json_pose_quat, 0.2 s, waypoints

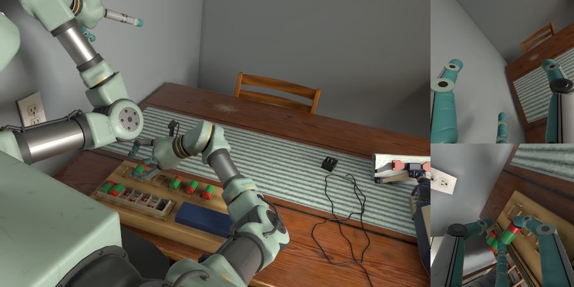R 505 191 110, -15 80 -58, 11 -57 -82, 45, tips 0 -28 147, 28 15 148, -28 15 148. L 586 335 473, 93 20 -31, 18 -98 -10, 142, tips 0 82 147, 71 -41 147, -71 -41 147. Camera -62 -308 675, 76 36 -55, 48 -87 9
{"right": {"position": [0.505, 0.191, 0.110], "rotation": [0.458, -0.884, -0.084, 0.043], "gripper": 0.045, "thumb": [0.000, -0.028, 0.147], "index": [0.028, 0.015, 0.148], "middle": [-0.028, 0.015, 0.148]}, "left": {"position": [0.586, 0.335, 0.473], "rotation": [0.094, -0.808, -0.042, -0.580], "gripper": 0.142, "thumb": [0.000, 0.082, 0.147], "index": [0.071, -0.041, 0.147], "middle": [-0.071, -0.041, 0.147]}}

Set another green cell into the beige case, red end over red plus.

{"right": {"position": [0.436, 0.179, 0.111], "rotation": [0.459, -0.883, -0.084, 0.044], "gripper": 0.031, "index": [0.020, 0.016, 0.146], "middle": [-0.021, 0.016, 0.146]}, "left": {"rotation": [0.094, -0.808, -0.041, -0.580]}}
